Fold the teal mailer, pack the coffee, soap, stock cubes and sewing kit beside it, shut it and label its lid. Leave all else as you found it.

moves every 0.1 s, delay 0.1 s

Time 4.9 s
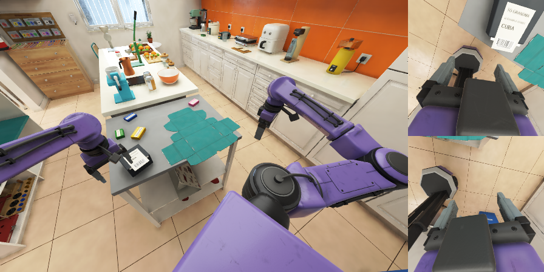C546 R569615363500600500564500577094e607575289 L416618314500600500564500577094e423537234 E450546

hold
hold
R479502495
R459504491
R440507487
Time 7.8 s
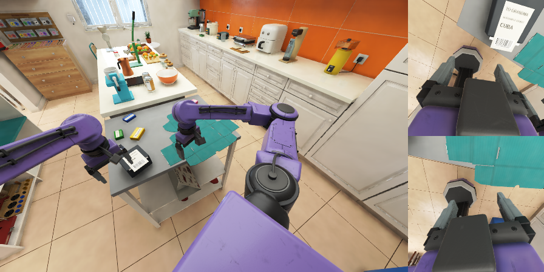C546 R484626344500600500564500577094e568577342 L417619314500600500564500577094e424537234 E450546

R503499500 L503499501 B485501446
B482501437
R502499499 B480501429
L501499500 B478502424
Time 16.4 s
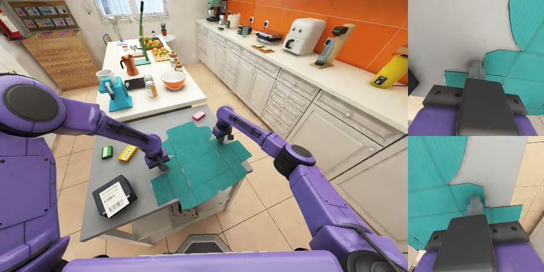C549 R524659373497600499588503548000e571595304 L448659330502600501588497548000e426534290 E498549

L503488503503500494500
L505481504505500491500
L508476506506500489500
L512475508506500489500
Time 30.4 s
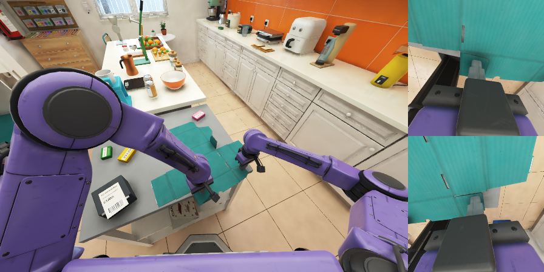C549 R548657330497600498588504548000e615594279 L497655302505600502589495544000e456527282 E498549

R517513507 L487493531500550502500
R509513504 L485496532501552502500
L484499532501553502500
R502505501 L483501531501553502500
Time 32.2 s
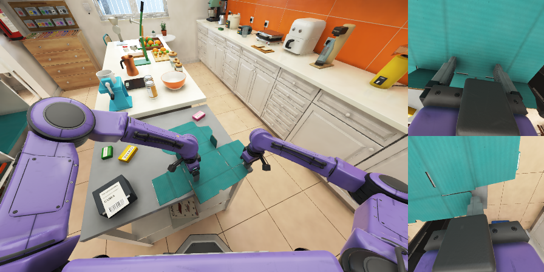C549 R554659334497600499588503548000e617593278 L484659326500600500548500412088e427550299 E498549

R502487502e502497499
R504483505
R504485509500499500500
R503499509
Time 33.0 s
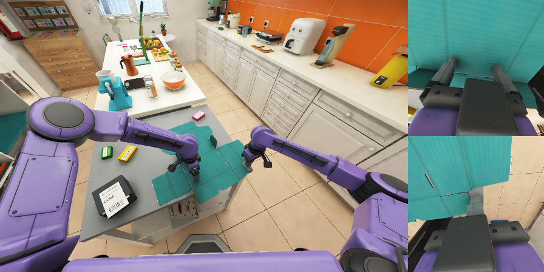C549 R556658335498600499587503549000e616593278 L484659326500600500548500412088e426550299 E498549

R500507502
hold
hold
R496502500
R492502498
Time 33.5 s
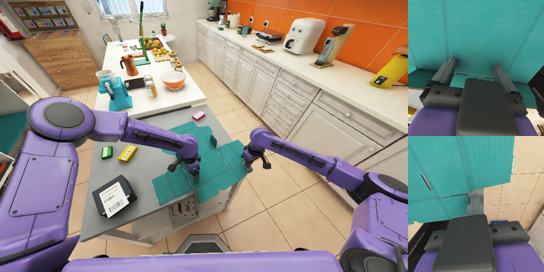C549 R556659336498600499587503549000e616594278 L484659326500600500548500412088e426550299 E498549

R492502497
R493501498
R495496499498500503500
R496490499496500506500e502501497
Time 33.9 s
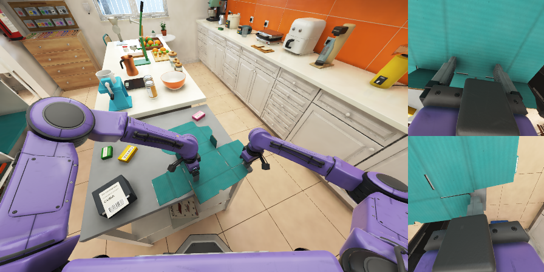C549 R554659335498600499587502549000e616594279 L484659326500600500548500412088e426550299 E498549

R493482498495500510500e504497496
R490476497494500511500e504497496
R485475494494500512500e503495498
R481476492494500510500
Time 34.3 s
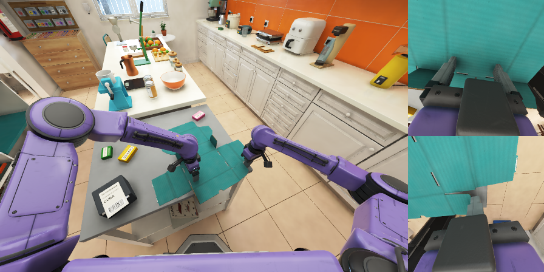C549 R553654334490599495587511548000e617593277 L484659326500600500548500412088e426550299 E498549

R475481489496500508500
R469487486
R462495482
R458500480
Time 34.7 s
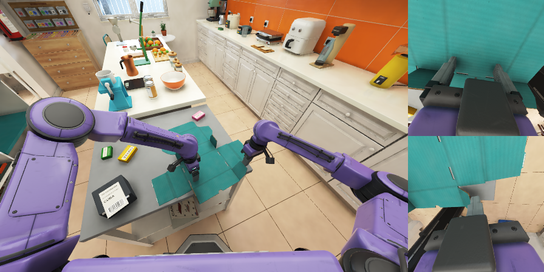C549 R548648331483598491586519548000e617591278 L484659326500600500548500412088e426550299 E498549

R459506480500500500500e487509512
R462514480500500498500
R468523483502500495500
R475528487505500491500
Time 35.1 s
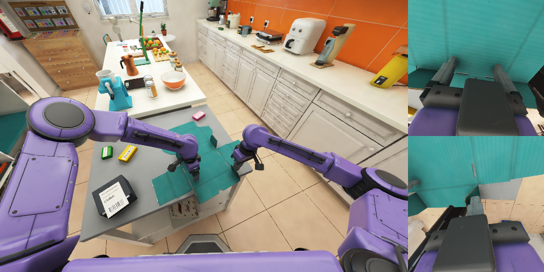C549 R536649325483598491586519548000e614593282 L484659326500600500548500412088e426550299 E498549

R483527492506500490500
R490520496506500491500
R495506499504500494500
R498493499502497496500
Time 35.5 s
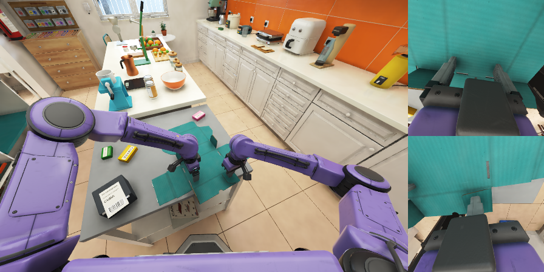C549 R529657321492600496587509548000e608596286 L484659326500600500548500412088e426550299 E498549

R497484492501482498500e499495503
R495481482501465499500e500497501
R496483473501451499500e504500497
R501486468501444499540e508500493
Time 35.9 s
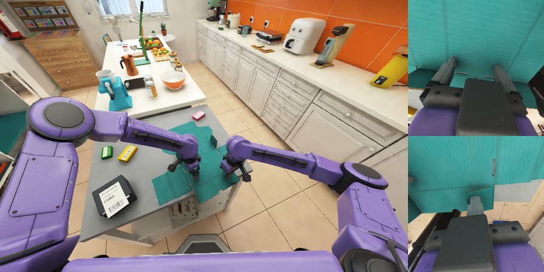C549 R528653318496600498580504560000e607595287 L484659326500600500548500412088e426550299 E498549

R514493463501442499540e518501482
R527500461501441499527e528500471
R537508467501441499500e533500463
R541512480502441499500e531499461
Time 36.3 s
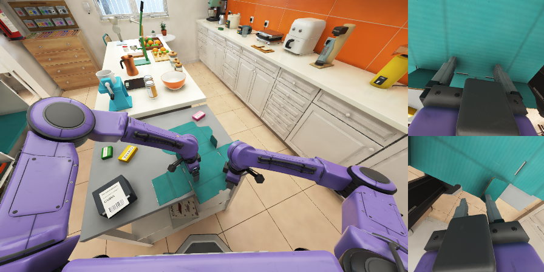C549 R532650306498600498525502597042e615595280 L484659326500600500548500412088e426550299 E498549

R541517499501441499500e526499465
R538519514501444499500e519499472
R528516518501458499500
hold
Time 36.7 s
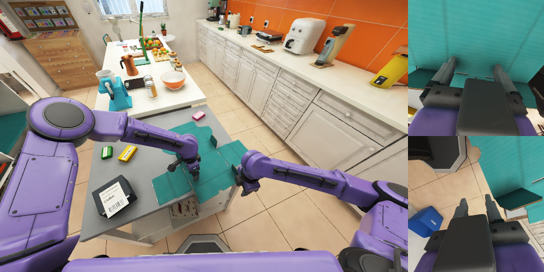C549 R543654304500600500471500596042e620595272 L484659326500600500548500412088e426550299 E498549

R507505507
hold
R501501502
hold
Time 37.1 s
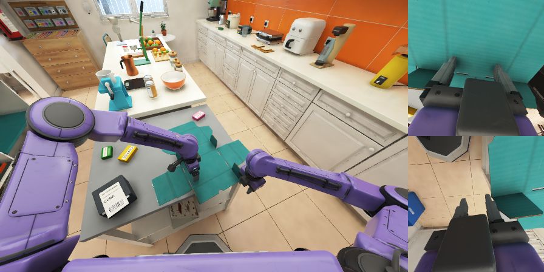C549 R547656306500600500452500587042e622595269 L484659326500600500548500412088e426550299 E498549

hold
hold
hold
R500500502
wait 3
R499492508501500501500
R497484514503500502500
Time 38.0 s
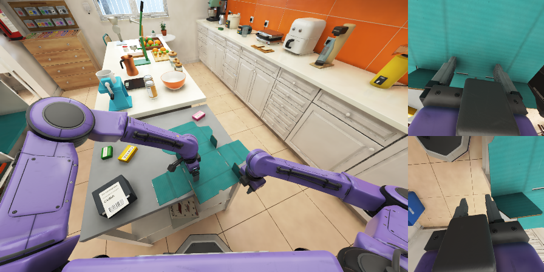C549 R547656306500600500452500587042e622594269 L484659326500600500548500412088e426550299 E498549

R495477518507500504500
R494475519510500506500
R491476521513500508500
R488477525514500508500
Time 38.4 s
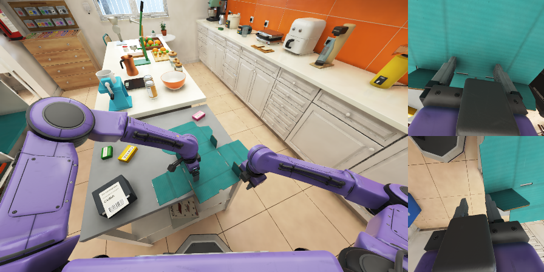C549 R546651310497600506452494587041e622592270 L484659326500600500548500412088e426550299 E498549

R485480528514500508500
R483484531514500508500e499504501
R482490533514500508500
R481495536513500507500
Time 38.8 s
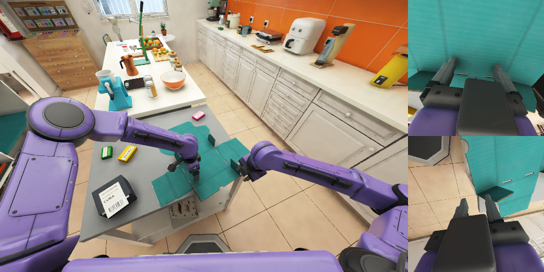C549 R542644317489597520453477585041e623591269 L484659326500600500548500412087e426550299 E498549

R478498542511500506500
R475501544508500505500
R475503534e479515523
R474505518499500500500
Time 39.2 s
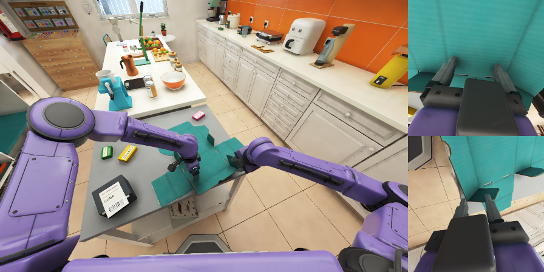C549 R535641330482593533455462581042e619594275 L484659327500600500548500412087e426550299 E498549

R468507499492500496500
R460510485484500492500
R462517478475500489500
R479519481472501484500e457499539
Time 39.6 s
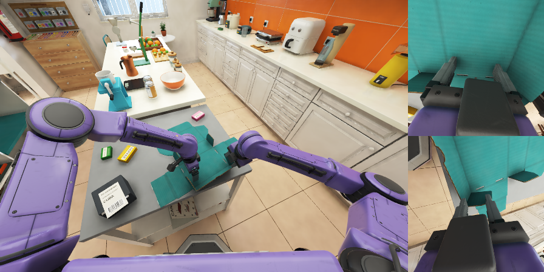C549 R526643330486596525453472584042e607597286 L483659326500600500547500412087e425550299 E498549

R496514487476501487500
R503510492484500491460
R502506498492500496460
R500503500497500498475
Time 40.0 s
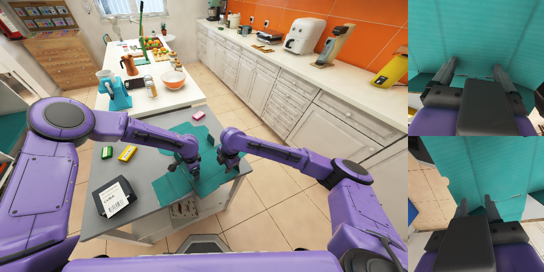C549 R524646325499600503452497588025e601596291 L484659326500600500547500412087e426550298 E498549

hold
L498507501
R500504502 L498499501
R499507502 L497490504500499501503
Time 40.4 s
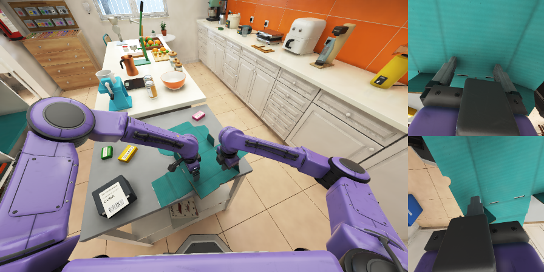C549 R524647325500600500452500588000e600596292 L484659326500600500547500412087e426550299 E498549

R499507501 L489487520
L482487537500499500500e486507500
L474491552
L469496555
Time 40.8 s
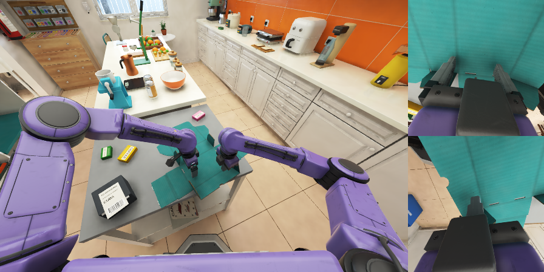C549 R524649325500600500452500588000e600596291 L481655332500600500548500412090e425549297 E498549

R500501501 L461501540
L457504518
L467497497e474494490
L483485487e481487489
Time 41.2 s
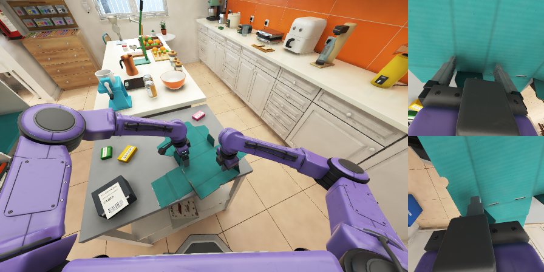C549 R524649324500600500452500588000e601596291 L470656343500600499548500412090e419554297 E498549

L498476485e489483490
L505472487e493481490
L508473486
L509474484500500500495
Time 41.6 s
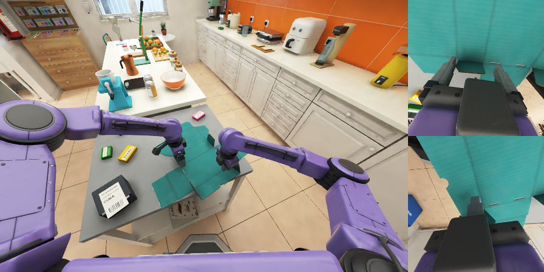C549 R524649325500600500452500588000e600596291 L468648339500600500548500412090e413548293 E498549

L511477480
L512480477500500500493
L514485474
L515490473499500500495
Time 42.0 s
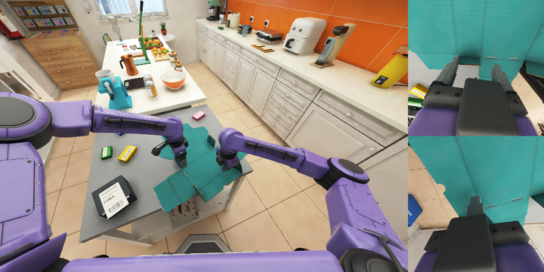C549 R524649325500600500452500588000e601596291 L471642333500600501548500412079e414543291 E498549

L516496472e505490496
L515500472500500500497e506493498
L514505474
L512508478500500500500
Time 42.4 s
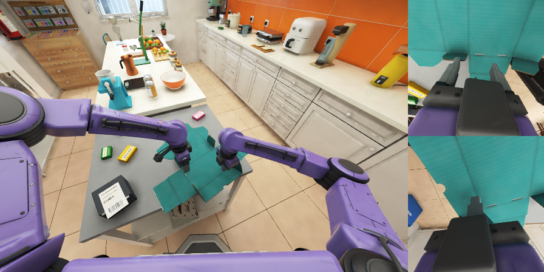C549 R524649325500600500452500588000e601596291 L476640325500600500548500412071e415539290 E498549

L508511485
L505512491
L502510496
hold
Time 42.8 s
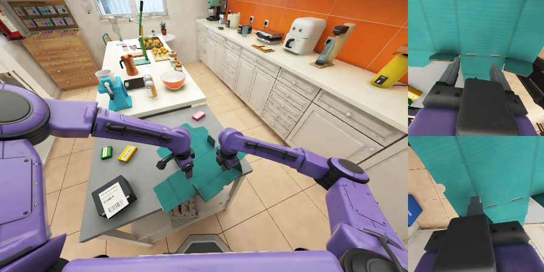C549 R524649325500600500452500588000e600596291 L479644320500600500548500412071e418539290 E498549

hold
hold
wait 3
R500499498
hold
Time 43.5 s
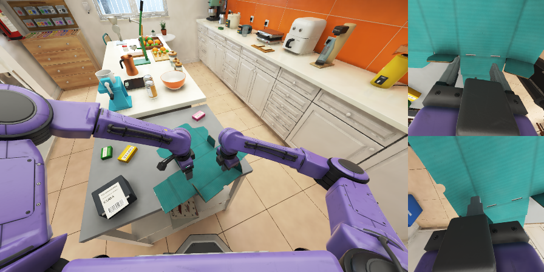C549 R524649325500600500452500588000e601596291 L479644320500600500548500412071e418539291 E498549

hold
hold
hold
R512496489507497505540 L515512506500493500500
R524492478515495510540 L527525511500487500517
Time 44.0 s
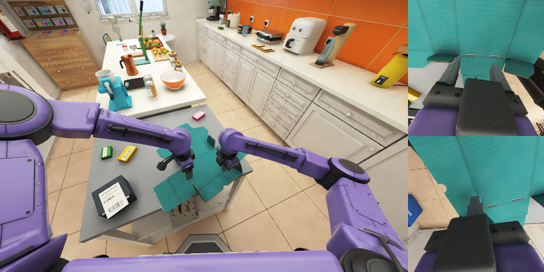C549 R524649324500600500452500588000e601596291 L479644320500600500548500412071e418539291 E498549

R533493469522492515536 L531538512500487500500
R535498468525491517500 L525542509500491500500e532528519
R522512479525491516500 L514537505e520525514
R507522493522492513500 L505528502e511518509
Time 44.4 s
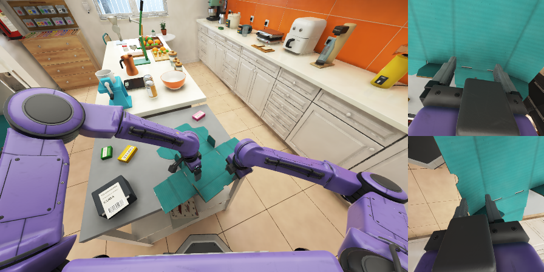C549 R532647317487598518448478583042e616596276 L486653323500600500558500419088e428544296 E498549

R493519506516494510500 L499517501e505511505
R489508513511497507500
R490494515
R491485516e495504508
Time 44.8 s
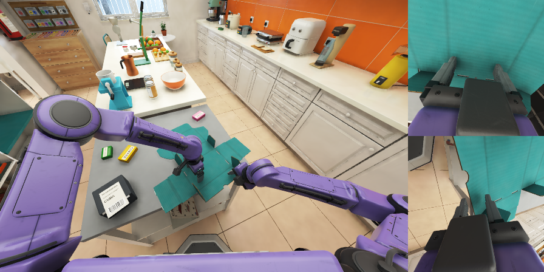C549 R533652317474590535447456572042e624596264 L488659324500600500559500419088e431548299 E498549

R490480516499500500500
R488479518497500498500
R486482520492500495500
R485486522489500491500
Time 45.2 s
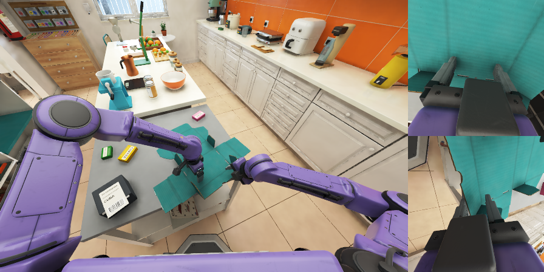C549 R530647322473589536447455572042e621597270 L488659324500600500559500419088e430548299 E498549

R483490524485500489500
R484495522483500487500
R491503512481500486500e462498541
R499509501480500485500e469497531
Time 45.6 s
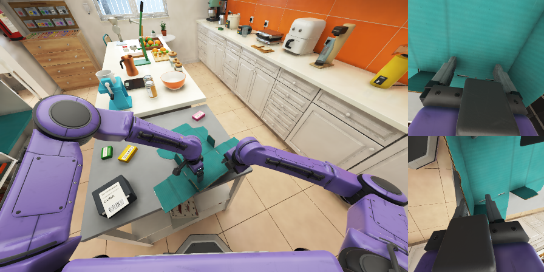C549 R525644327483596522443472577043e610597284 L487659324500600500559500420088e430548299 E498549

R503512496481500486500
R503510497484500488460 L498507501
R501506500490500492460 L498497501
R500503501494501495460 L498487501
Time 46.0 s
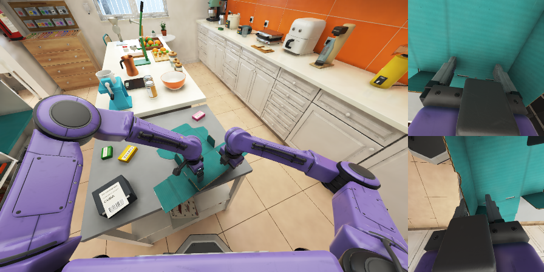C549 R526646326496600505440494580041e604596289 L487659324500600500559500420088e430549299 E498549

R497502500498503498500 L496484502500502500500
R495502496499506499500 L494484504500505500500
R492502494499508499500 L491491505500508500500
R489502493499510499500 L489496507500510500500
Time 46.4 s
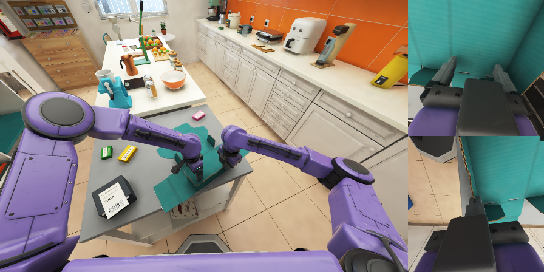C549 R526647326499600501442499581003e602595290 L487655324500600500558500419088e429546297 E498549

R488502494499510500500 L489499508500510500500
R488502495499509500500 L489501507500509500500
R492505495 L493500505e492505500
R495508496 Le494504500
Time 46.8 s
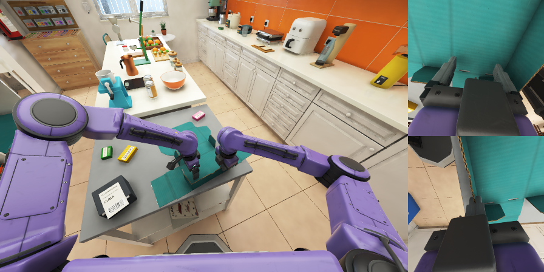C549 R523647324500600501450499587003e600594292 L484654326500600500550500413088e425547296 E498549

R498509497 L499500501
R499509498498501500500
L499501501
hold
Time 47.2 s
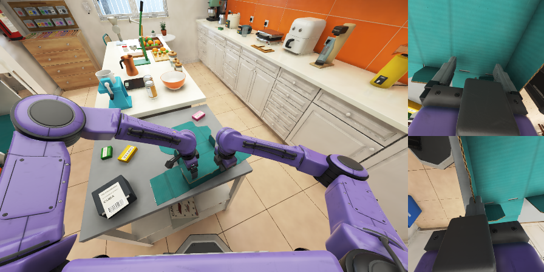C549 R521647324500600502452498588002e599594293 L482654327500600500547500412088e423547297 E498549

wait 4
L500501502
hold
hold
L499500502
hold
hold
hold
L490501519500500500503
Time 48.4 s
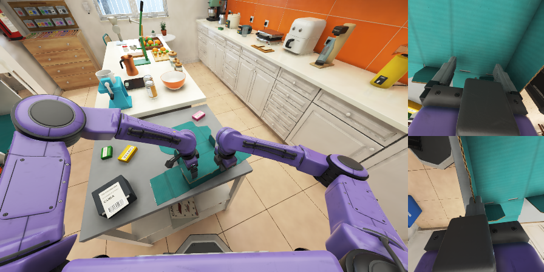C549 R521647324500600502452499588002e599594293 L482654327500600500547500412088e423548297 E498549

L480501537
L471501553500499500500
L466502555e487522505
L460505539e481517501
